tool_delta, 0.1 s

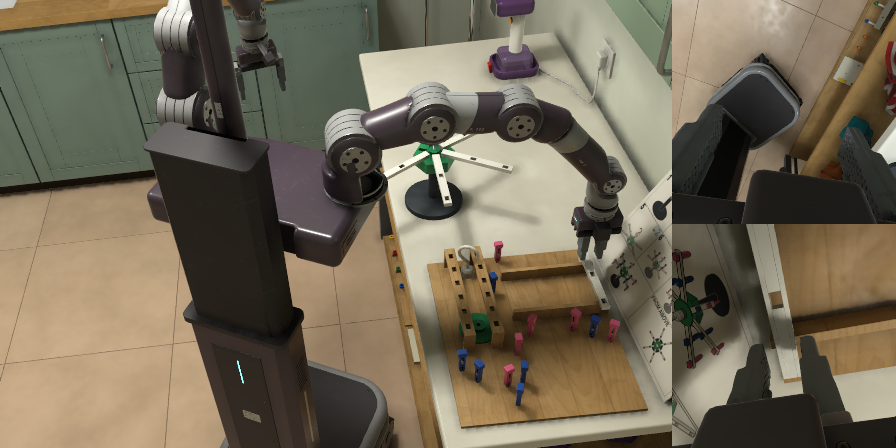R 480 1283 1244, -1 100 0, -100 0 -6, 27. L -269 1090 1694, 0 100 0, 96 0 28, 94. Base. Camera 1363, -5 68 73, 100 7 0

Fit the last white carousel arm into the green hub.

R501500509500500500500 L500500500500500500500 B500500500
